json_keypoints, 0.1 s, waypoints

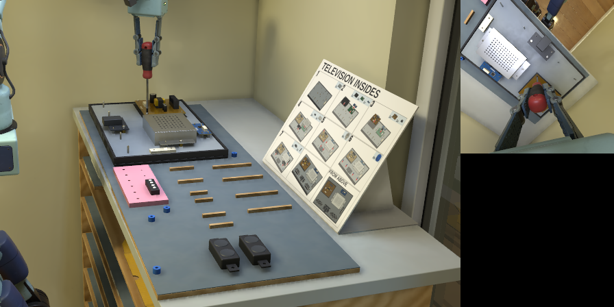R 470 325 209, 0 2 -100, -85 53 1, 30. Base. Camera 57 -1533 644, 32 88 -35, 95 -32 4
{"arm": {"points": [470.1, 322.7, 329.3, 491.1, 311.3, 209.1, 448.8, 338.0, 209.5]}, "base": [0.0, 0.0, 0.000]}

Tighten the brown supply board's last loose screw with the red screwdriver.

{"arm": {"points": [469.8, 324.4, 325.3, 484.0, 314.0, 205.3, 455.4, 336.3, 205.4]}}
